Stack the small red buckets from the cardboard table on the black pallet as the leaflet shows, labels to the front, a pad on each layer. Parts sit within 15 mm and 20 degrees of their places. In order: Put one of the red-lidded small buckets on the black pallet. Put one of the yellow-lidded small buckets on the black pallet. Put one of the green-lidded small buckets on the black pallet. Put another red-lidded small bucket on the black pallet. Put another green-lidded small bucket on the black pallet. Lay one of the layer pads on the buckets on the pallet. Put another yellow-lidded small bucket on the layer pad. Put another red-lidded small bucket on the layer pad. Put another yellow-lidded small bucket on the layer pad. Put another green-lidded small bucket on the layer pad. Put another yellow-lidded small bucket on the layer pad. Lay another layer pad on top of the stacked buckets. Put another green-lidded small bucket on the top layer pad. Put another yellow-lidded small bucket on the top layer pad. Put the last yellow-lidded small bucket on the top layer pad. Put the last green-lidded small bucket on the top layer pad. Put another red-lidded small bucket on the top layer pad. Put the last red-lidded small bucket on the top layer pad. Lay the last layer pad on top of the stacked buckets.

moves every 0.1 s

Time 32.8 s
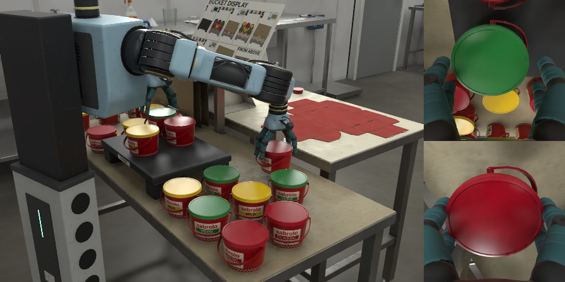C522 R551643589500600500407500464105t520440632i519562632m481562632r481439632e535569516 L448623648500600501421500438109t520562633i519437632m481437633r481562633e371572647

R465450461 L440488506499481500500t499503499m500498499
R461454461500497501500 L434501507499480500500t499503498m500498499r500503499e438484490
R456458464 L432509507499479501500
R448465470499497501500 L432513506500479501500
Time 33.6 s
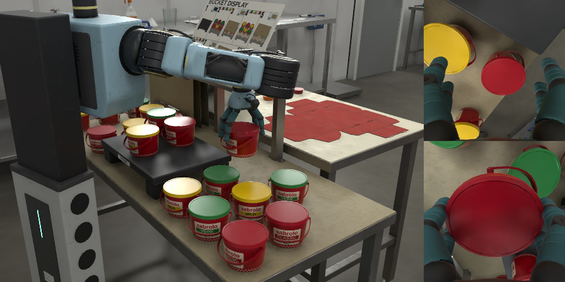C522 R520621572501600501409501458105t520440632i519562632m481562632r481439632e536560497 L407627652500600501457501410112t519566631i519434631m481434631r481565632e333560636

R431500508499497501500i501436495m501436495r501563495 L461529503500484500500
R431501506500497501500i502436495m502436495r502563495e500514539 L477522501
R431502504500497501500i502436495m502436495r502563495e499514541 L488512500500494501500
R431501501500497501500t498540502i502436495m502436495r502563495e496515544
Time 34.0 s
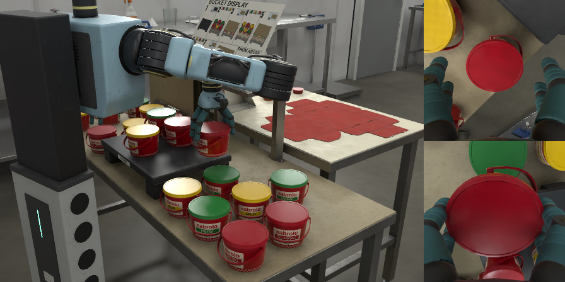C522 R497622574501600500411501455105t520440632i519562632m481562632r481439632e536565509 L397635653500600500470500405112t519566631i519434631m481434631r481565632e328556631

R430501499500497501500i502436495m502436495r502563495e493517548
R430501496500497501500i502436495m502436495r502563495
R431501495500497501500i502436495m502436495r502563495
R438501494500497501500i502436495m502436495r502563495 L500499499
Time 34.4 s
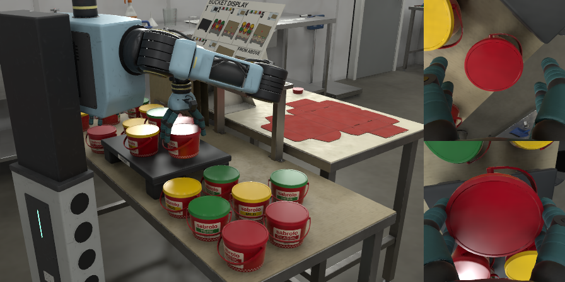C522 R474623574501600500412500452105t519440632i519562632m481562632r481439632e533572526 L397635653499600500471500404112t519566631i519434631m481434631r481565632e328556631

R448501495i502436495m502436495r502563495
R465500496i502436495m502436495r502563495
Ri502435495m502436495r502563495
Ri502435495m502436495r502563495
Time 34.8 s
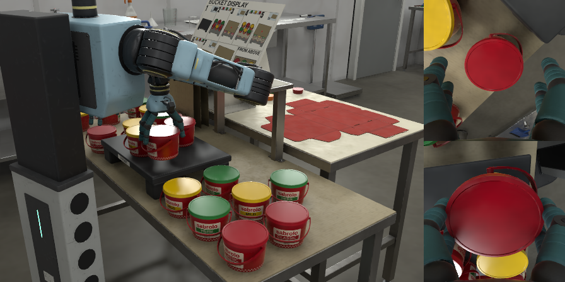C522 R460624573500600500413500451105t519440632i519562632m481562632r481439632e527576537 L397635653499600500471500404112t519566631i519434631m481434631r481565632e328556631

Ri502435495m502436495r502563495
Ri502435495m502437495r502563495
Ri502435495m502437495r502563495
Ri502435495m502437495r502563495
Ri502435495m502437495r502563495
R501499498t498540502i503435495m503437495r503563495 L501499498
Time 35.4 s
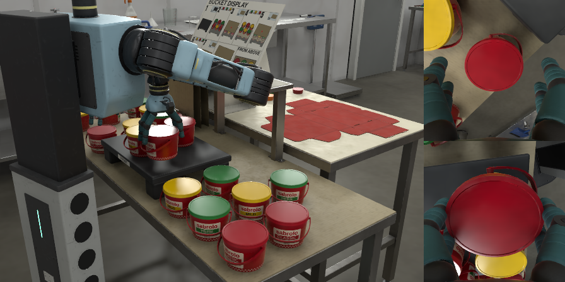C522 R460624573500600500413500451105t519440632i519562632m481561632r481439632e527576537 L397635653499600500471500404112t519566631i519434631m481434631r481565632e328556631

Ri503435495m503437495r503563495
Ri503435495m503437495r503563495
R500498498i503435495m503437495r503563495
Ri503435495m503437495r503563495
Ri503435495m503437495r503563495
Ri503435495m503437495r503563495
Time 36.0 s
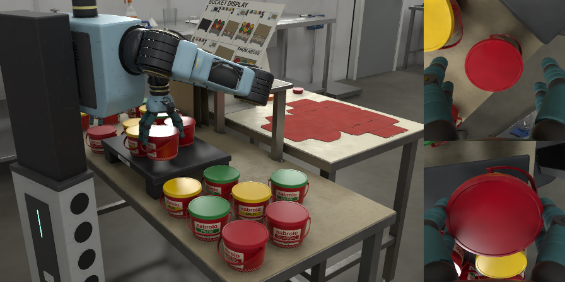C522 R460624573500600500413500451105t519440632i519562632m481562632r481439632e527576536 L397635653499600500471500404112t519566631i519434631m481434631r481565632e328556631

R500502499i503435495m503437495r503563495 L496506500
R500509499i503435495m503437495r503563495 L489517503
R500516499501500500500i503435495m503437495r503563495 L485530504501500499500
R500519499i503435495m503437495r503563495 L487539503
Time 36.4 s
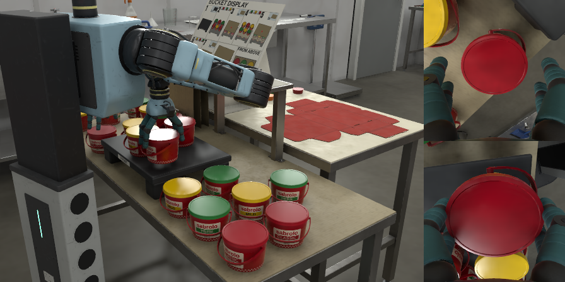C522 R460627573500600500413500451105t519440632i519562632m481562632r481439632e527577536 L394641654500600500471500404112t519566631i519434631m481434631r481565632e327557631

R500517499t498540502i503435495m503437495r503563495 L491540501
R500514499i503435495m503437495r503563495 L496534500
R501509499i503435495m503437495r503563495 L498523499
Ri503435495m503437495r503563495 L500513498
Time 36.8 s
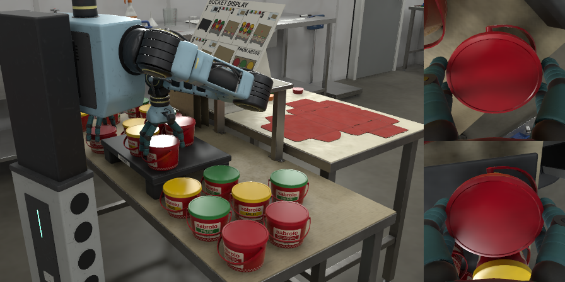C522 R460633573500600500413500451106t519440632i519562632m481562632r481439632e526579534 L393652654500600500470500404112t519566631i519434631m481434631r481566631e329560632

Ri503435495m503437495r503563495
Ri503435495m503437495r503563495 L500501499500500500500
Ri503435495m503437495r503563495 Li500501500m500501500
Ri503435495m503437495r503563495 L500500499
R500501498t499530503i503450501m503452501r503548501 Lt500493502i500511503m500511503r500490503
Rt499510503i501483504m501484504r501516504 Lt500477505i500536506m500536506r500465506
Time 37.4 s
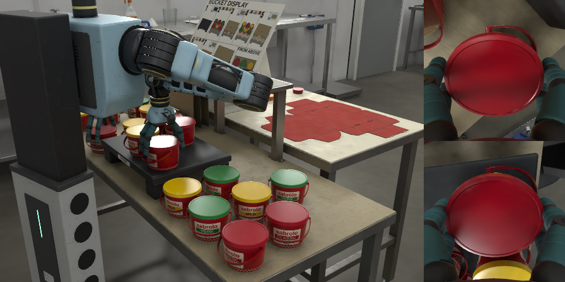C522 R460633573500600500413500451106t519440632i519562632m481562632r481439632e526580534 L393653654500600500470500404112t519566631i519434631m481434631r481566631e329561632

Rt500499500i500501500m500501500r500499500 Lt500461504i500559501m500559501r500441500
Rt500498500i500501500m500501500r500499500 Lt500457502i500566496m500565496r500434495
R500500499m500500501 Lm500565495
R500500499500500500500t500501501
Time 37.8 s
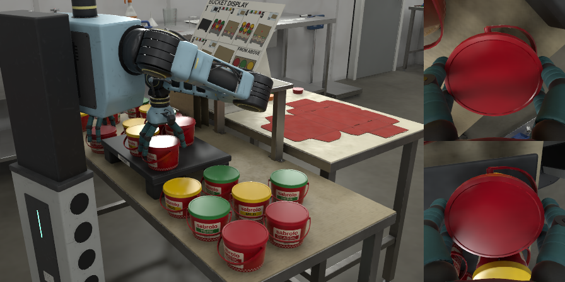C522 R460633573500600500413500451112t519435631i519566631m481566631r481435631e526580534 L393653654500600501470501405105t520559632i519437632m481438632r481560633e329561632

R500498499i500498501 L500498499
R500486499r500503502 L500487499499501500500
R502472499500499500500t500503502i500497502m500496502 L501472499499503500500
R515462498500495500500m500496502r500503502 L502454499500508500500
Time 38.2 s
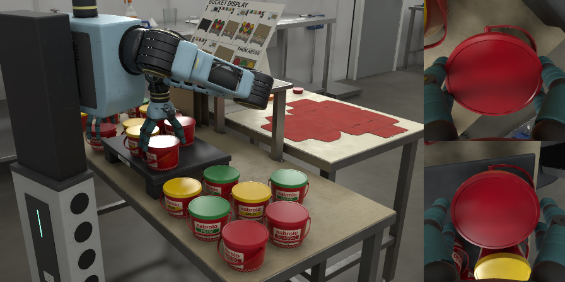C522 R461627573500600500413500450111t519437632i519564632m481564632r481437633e527578535 L393648654500600500468500405105t520559632i519437632m481438632r481560633e328559631

R530461496500490500500t500499500i500499500m500499500r500501500 L504440497500514500500
R548472494500487500500t500498499i500501499m500501499r500498499 L509434496500518500500
R560485493500484500500t500497499i500502499m500502499r500497499 L516434494500520500500
R566497493500484500500m500502499r500497499 L530447490500520500500
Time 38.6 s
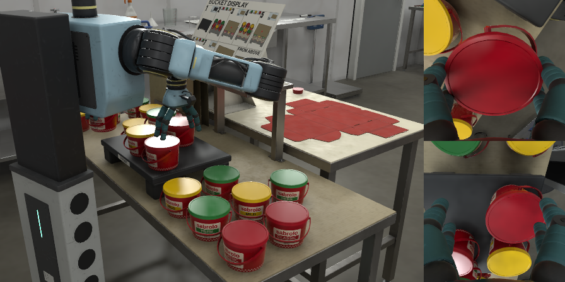C522 R476619572499600500422500438112t519435632i519564632m481564632r481436632e533570524 L396628653501600500450500413105t520559632i519437632m481438632r481560633e325553629

R568504493500483499500i500502499m500502499 L542462485500521501500
R568509491500484499500t499499499r500499499 L549480474500521501500
R568511490500484499500r500499499 L549492464500521500500e538526525
R567512486501483499500 L544500453500520500500
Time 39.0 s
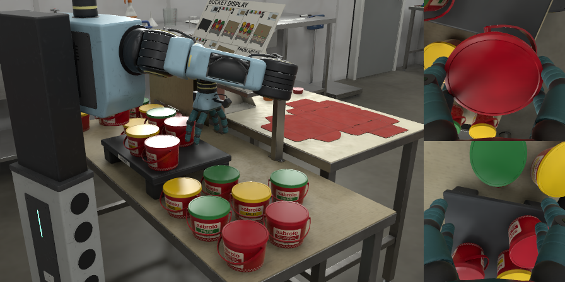C522 R498622570499600500435499424112t518434631i519566631m481566631r481435631e536564505 L411622645500600500431500427105t520559632i519437632m481438632r481560633e334560636

R566512484501483499500 L538502447500520500500
R566512481501483499500 L530502448500518500500
R565512480500484499500 L523502454500515500500t498462502i501565495m501565495r501438495
R564513479500484499500 L514501470500510499500
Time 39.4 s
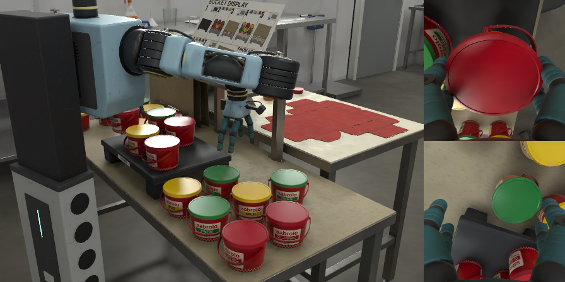C522 R520626564499600500450500413112t518434631i519566631m481566631r481434631e534559491 L421623629499600500418499442105t520559632i519438632m481438632r481560633e345567641

R563513478500483499500 L506500484i501565495m501565495r501438495
R563513476500483499500 Li501565495m501565495r501438495
R562512475500483499500 L499498498i501565495m501565495r501438495
R562512474501483499500 Li501565495m501565495r501438495
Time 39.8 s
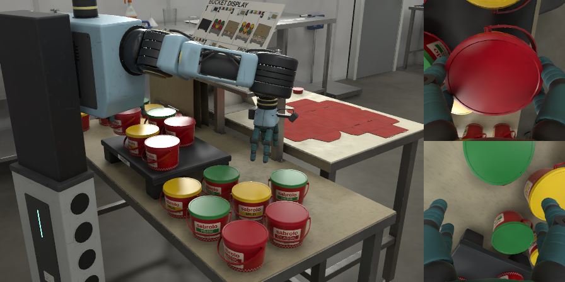C522 R541631557499600500468500405112t518434631i519566631m481566631r481434631e532556484 L422624627500600500417500445105t520559632i519438632m481438632r481560633e347569642

R560513474501484499500 Li501565495m501565495r501438495
R555512475501485499500 Li502565495m502565495r502439495
R546510479500488499500 Li502565495m502565495r502439495
R530506485500492499500 Li502565495m502565495r502439495
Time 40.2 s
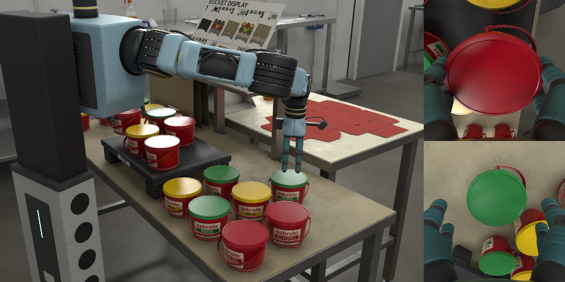C522 R559635549499600500484500401112t518434631i519566631m481566631r481434631e531556481 L423624627500600500417500445105t520559632i519438632m481438632r481560633e347569642

Li502565495m502565495r502439495
R504500497500498499500 Li502565495m502565495r502439495
Li502565495m502565495r502439495
Li502565495m502565495r502439495
Li502565495m502565495r502439495
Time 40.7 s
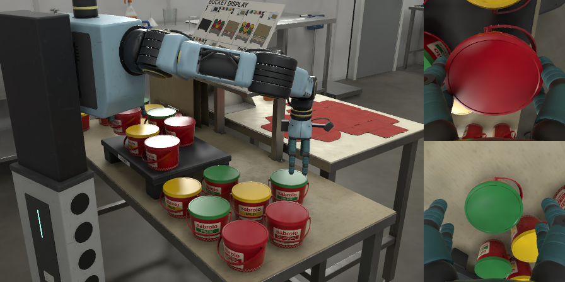C522 R562635548499600500487500401112t518434631i519566631m481566631r481434631e531556481 L423624627500600500417500445105t520559632i519438632m481438632r481560633e347569642

Li502565495m502565495r502439495
Li502565495m502565495r502439495
R498499501 Li502565495m502565495r502439495
Li502565495m502565495r502439495
Li502565495m502565495r502439495
Li502565495m502565495r502439495
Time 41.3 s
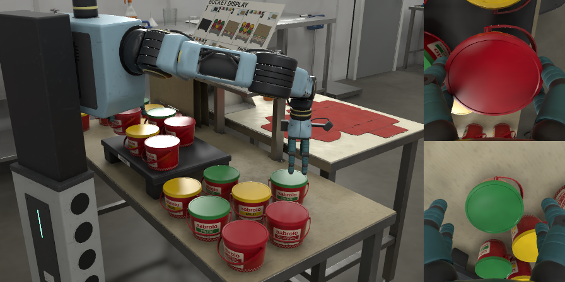C522 R561635548499600500487500401112t518434631i519566631m481566631r481434631e531556482 L423624627500600500417500445105t520559632i519438632m481438632r481560633e347569642

Li502565495m502565495r502439495
Lt498461502i502565495m502565495r502439495
Li502565495m502565495r502439495
R494506500 L498503500i502565495m502565495r502439495
R487517501500500499500 L497510500i502565495m502565495r503439495
R483530501 L497516500i503565495m503565495r503439495
R485539501e504508511 L498519500i503565495m503565495r503439495
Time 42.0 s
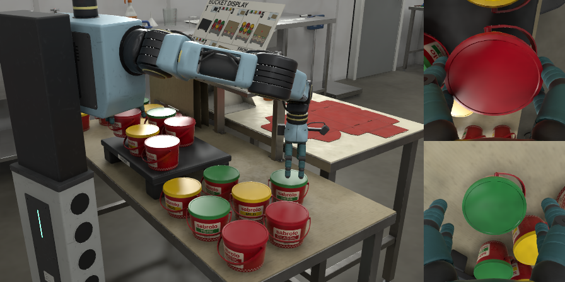C522 R559640549500600500486500401112t518434631i519566631m481566631r481434631e531557482 L422627627500600500417500445105t519559632i519438632m481438632r481560633e347570641

R490540500 L498518499i503565495m503565495r503439495
R495534500500500499500 L499515499i503565495m503565495r503439495
R498524499 L499509499i503565495m503565495r503439495
L499504499i503565495m503565495r503439495
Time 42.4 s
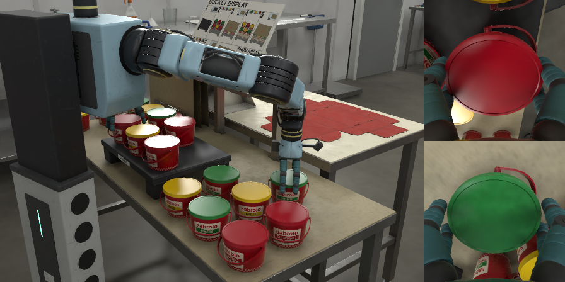C522 R556652549500600500487500401112t518434631i519566631m481566631r481434631e532560486 L422633627500600500417500444105t519559632i519438632m481438632r481560633e347571641

L499500499i503565495m503565495r503439495
Li503565495m503565495r503439495
Ri500500501 Li503566495m503565495r503439495
Rt501501501r500501501 Li503566495m503565495r503439495
Rt500508503i500489504m500490504r500511504 L499501499t498471503i502550501m502550501r502454500
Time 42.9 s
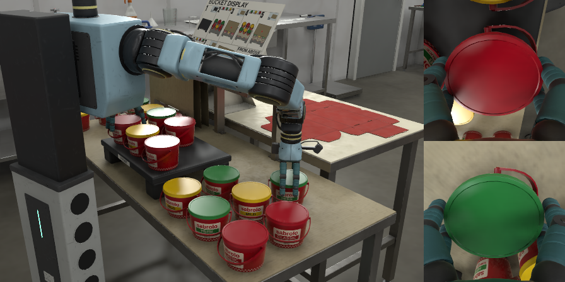C522 R556653549501600500487500401112t519433631i519567631m481566631r481433631e533560486 L422633627501600501417501445105t519559632i519438632m481438632r481560633e347572640

Rt500524505i500463505m500465506r500536506 Lt499490502i501517504m501517504r501484503
Rt500540504i500440499m500441500r500560500 Lt500501500i500499500m500499500r500501500
R499501499t500544502i500434494m500434495r500567495 Lt500502500i500499500m500499500r500502500
hold
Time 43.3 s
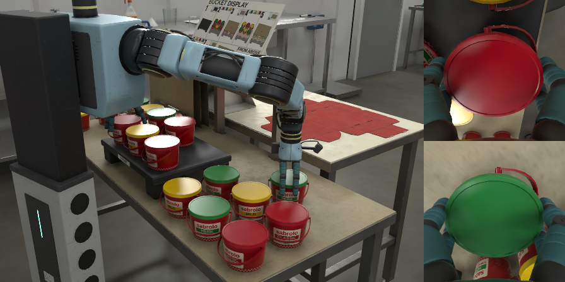C522 R556653549501600500487500401105t520440632i519561632m481561632r481439632e533560486 L422633627500600500417500444112t519563631i519433630m481433631r481564631e347572640

L500500500r500499501
R499498499 L500498500
R498486500499502500500 L500485500t500498502i500503502m500504502r500497502
R497470501500503500500 L498471502i500504502r500496502
R492451506500508500500 L493459515500496500500t500497502i500504502m500504502
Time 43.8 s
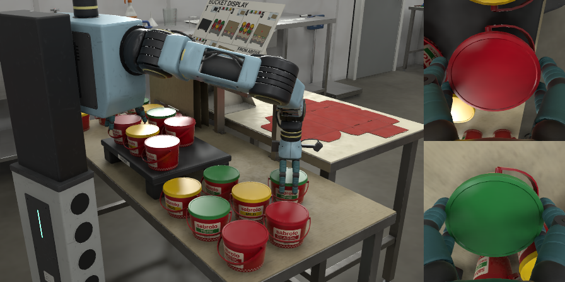C522 R556650549500600500485500401105t520440632i519561632m481561632r481439632e532559485 L422629627500600500417500445111t519562633i519435632m481436632r481563633e347570641

R484439510500512500500 L486456529500493500500t500499500i500501500m500501500r500498500
R472439518500515500500 L480458544500489500500t500502499i500499499m500498499r500502499
R462445525500517500500 L477462553500488500500t500504498i500498499r500504498
R453456531500517500500 L475466558500487500500t499504498i500498499m500497499
